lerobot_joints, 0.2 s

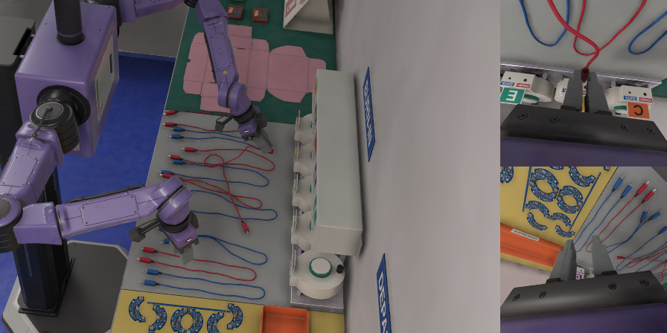R joints 97 101 88 123 -53 -103 14, 390 -415 1034, 13 11 -98, -64 76 0, 27. L joints 97 38 54 106 -121 -57 103, 568 145 877, 57 -5 -82, 9 100 0, 11. Torso joints 799. Base. Camera 500 -1442 2329, 1 72 -70, 99 7 9
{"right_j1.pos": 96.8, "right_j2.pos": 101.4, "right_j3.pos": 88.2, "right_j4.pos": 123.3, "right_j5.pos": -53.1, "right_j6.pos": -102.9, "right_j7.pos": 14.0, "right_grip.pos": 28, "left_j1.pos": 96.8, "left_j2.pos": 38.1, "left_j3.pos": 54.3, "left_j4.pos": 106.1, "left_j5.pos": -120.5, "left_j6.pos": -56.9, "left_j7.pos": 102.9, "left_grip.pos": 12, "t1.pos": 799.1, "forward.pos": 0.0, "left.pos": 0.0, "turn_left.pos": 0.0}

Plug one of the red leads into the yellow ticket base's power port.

{"right_j1.pos": 96.8, "right_j2.pos": 101.4, "right_j3.pos": 88.1, "right_j4.pos": 123.3, "right_j5.pos": -53.2, "right_j6.pos": -102.9, "right_j7.pos": 14.0, "right_grip.pos": 28, "left_j1.pos": 94.6, "left_j2.pos": 34.4, "left_j3.pos": 55.4, "left_j4.pos": 98.1, "left_j5.pos": -117.9, "left_j6.pos": -56.7, "left_j7.pos": 103.7, "left_grip.pos": 0, "t1.pos": 799.5, "forward.pos": 0.0, "left.pos": 0.0, "turn_left.pos": 0.0}
